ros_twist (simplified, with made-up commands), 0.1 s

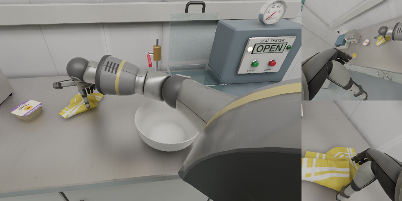R 786 -349 35, 0 1 -100, 83 -55 0, 81, tips 12 -11 103, 17 86 105, 3 89 105, -11 90 102, -23 86 87. L 428 -57 451, 0 0 -100, -100 0 0, 81, tips 13 10 103, 18 -89 104, 3 -90 105, -11 -90 102, -24 -88 86. Camera 256 -70 441, 47 -64 -61, -81 -59 0

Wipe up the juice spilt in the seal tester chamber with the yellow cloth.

right_twist: {linear: {x: -0.006, y: -0.008, z: -0.052}, angular: {x: 0.00, y: 0.00, z: 0.00}}
right_gripper: {position: 0.081}
right_thumb: {thumb_x: 0.000, thumb_y: 0.000, thumb_z: 0.000}
right_index: {index_x: 0.000, index_y: 0.000, index_z: 0.000}
right_middle: {middle_x: 0.000, middle_y: 0.000, middle_z: 0.000}
right_ring: {ring_x: 0.000, ring_y: 0.000, ring_z: 0.000}
right_little: {little_x: 0.000, little_y: 0.000, little_z: 0.000}
left_twist: {linear: {x: 0.000, y: 0.000, z: 0.000}, angular: {x: 0.00, y: 0.00, z: 0.00}}
left_gripper: {position: 0.081}
left_thumb: {thumb_x: 0.000, thumb_y: 0.000, thumb_z: 0.000}
left_index: {index_x: 0.000, index_y: 0.000, index_z: 0.000}
left_middle: {middle_x: 0.000, middle_y: 0.000, middle_z: 0.000}
left_ring: {ring_x: 0.000, ring_y: 0.000, ring_z: 0.000}
left_little: {little_x: 0.000, little_y: 0.000, little_z: 0.000}
